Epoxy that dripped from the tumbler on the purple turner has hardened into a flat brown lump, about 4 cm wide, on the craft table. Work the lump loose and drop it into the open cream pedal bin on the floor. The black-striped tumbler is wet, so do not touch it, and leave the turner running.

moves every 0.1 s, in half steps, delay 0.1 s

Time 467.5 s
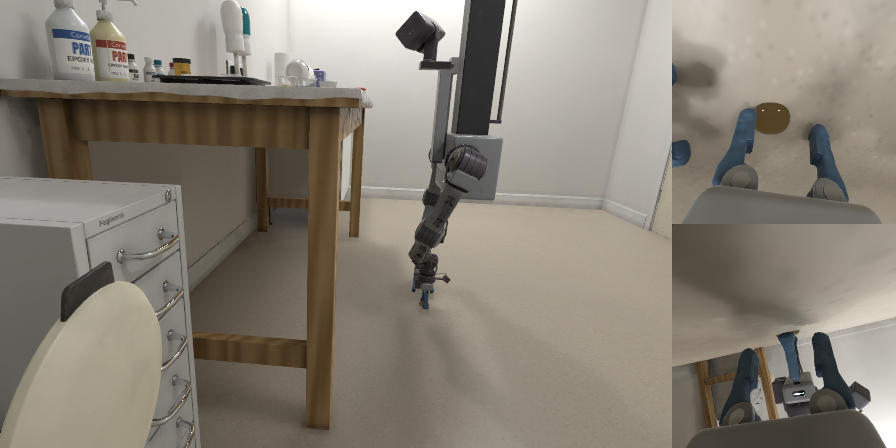C515 R597676646489554417599500487060e614587709 L594680624499600493489493401059e581590580

hold
hold
hold
hold
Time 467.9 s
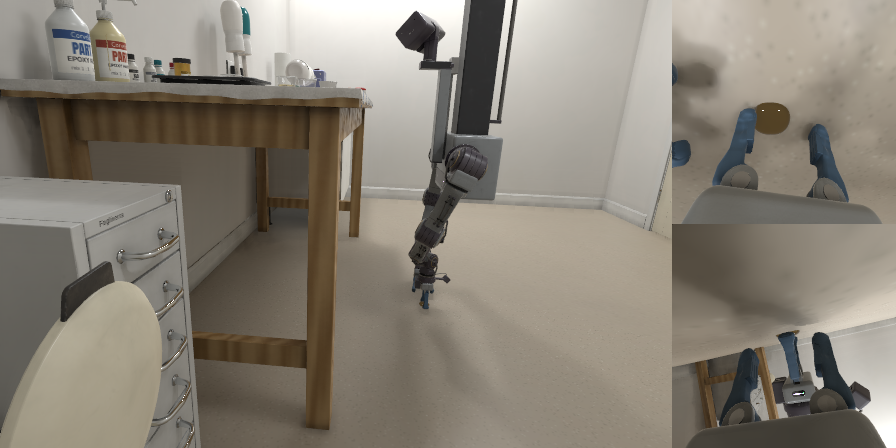C515 R597676645489554417599500487060e614587709 L594680624499600493489493401059e581590580

hold
hold
hold
hold
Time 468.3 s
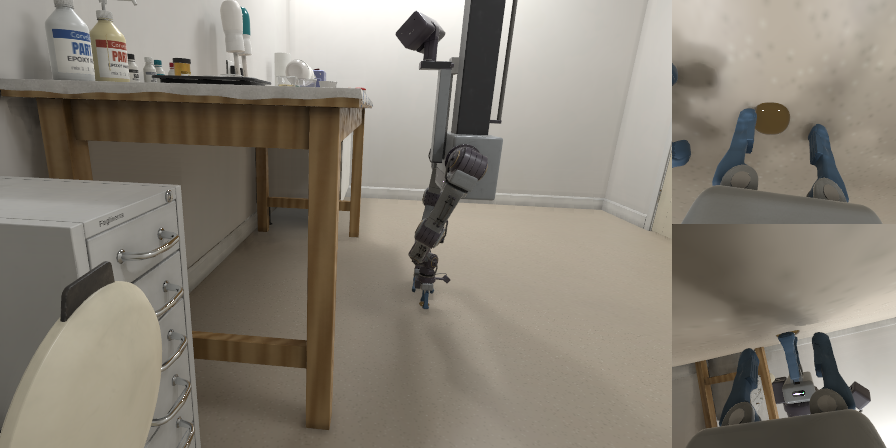C515 R597676645489554417599500487060e614587709 L594680624499600493489493401059e581590580

hold
hold
hold
hold
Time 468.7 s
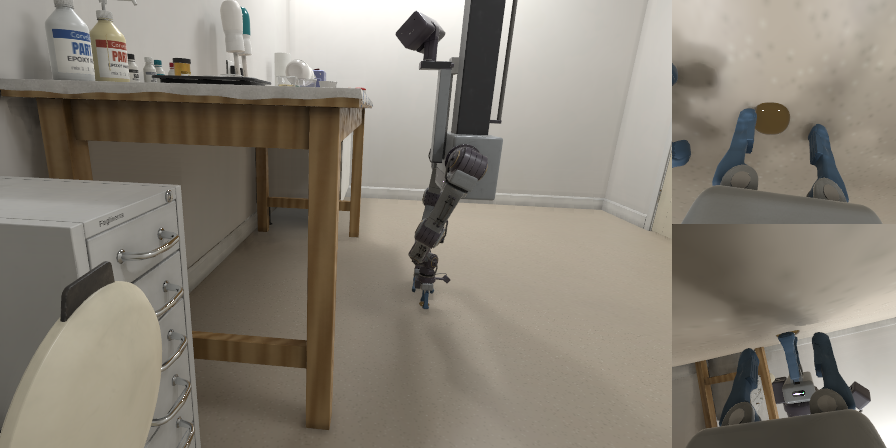C515 R597676645489554417599500487060e614587709 L594680624499600493489493401059e581590580

hold
hold
hold
hold
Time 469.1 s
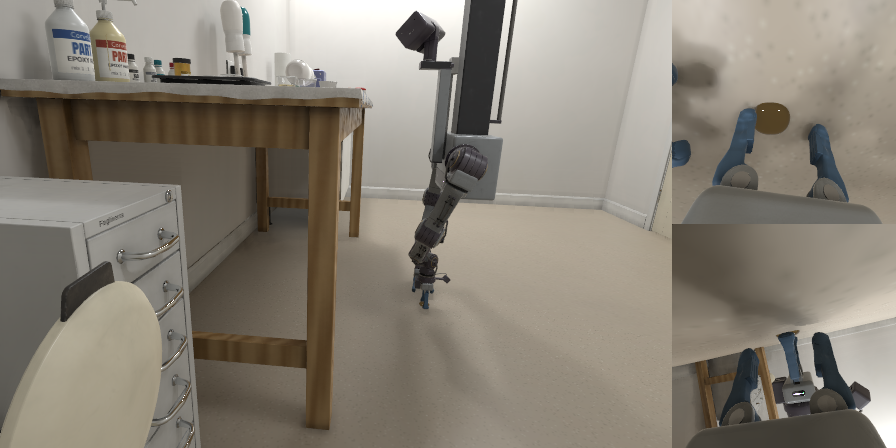C515 R597676646489554417599500487060e614587709 L594680624499600493489493401059e581590580

hold
hold
hold
hold
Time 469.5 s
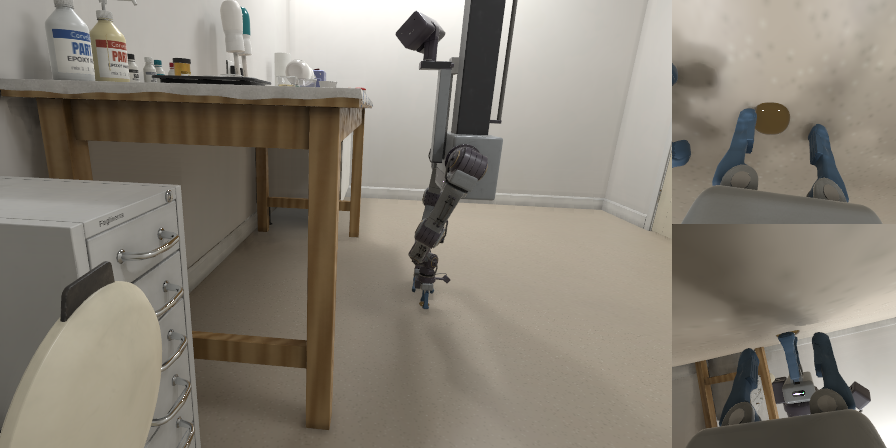C515 R597676645489554417599500487060e614587709 L594680624499600493489493401059e581590580

hold
hold
hold
hold
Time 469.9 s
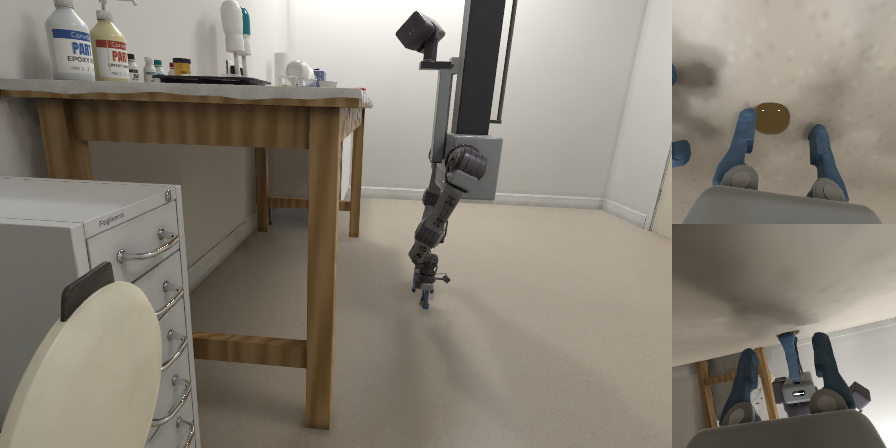C515 R597676645489554417599500487060e614587709 L594680624499600493489493401059e581590580

hold
hold
hold
hold
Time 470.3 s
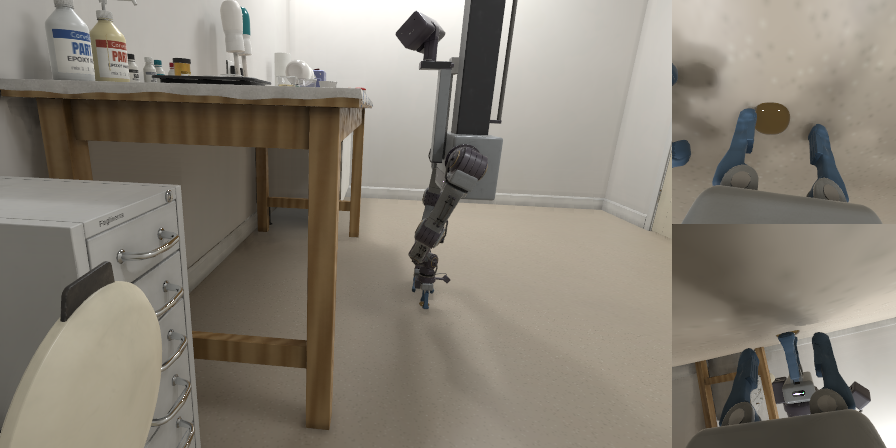C515 R597676645489554417599500487060e614587709 L594680624499600493489493401059e581590580

hold
hold
R500500500500500500494
L500502496
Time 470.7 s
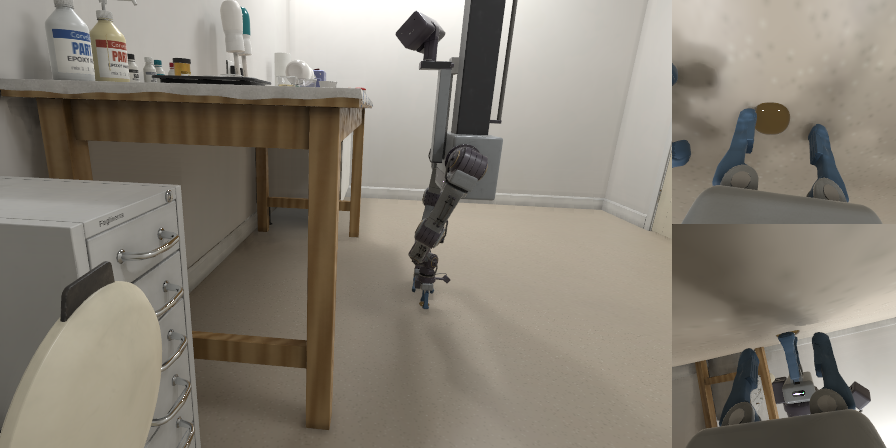C515 R597676645489554417599500487060e614587709 L594680624499600493489493401059e581590580

L499502488
R501500498 L498502481
R500500496 L497502472
R499500488 L496500470
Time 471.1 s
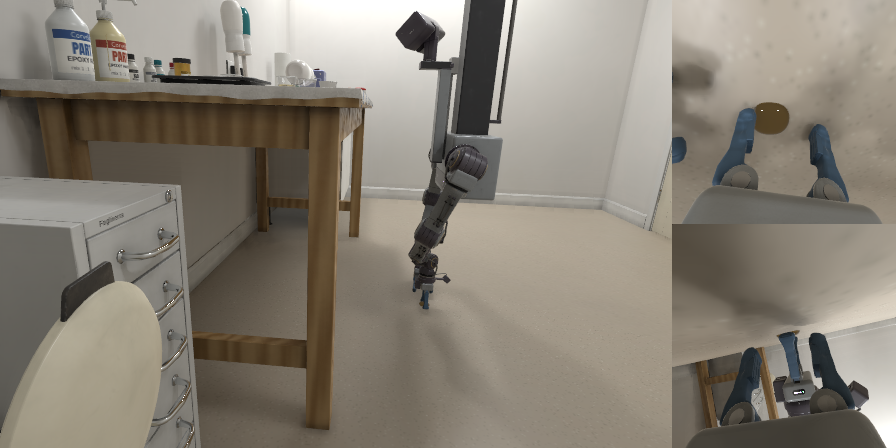C515 R597676646489555417599500487054e614587709 L594680624500600494489494401059e580590579

R497502483 L497500474500500500497
R497504479500498500500 L499498493503498499500
R496506476502496501500 L501498512507496499500
R496506472 L503496521509496500500
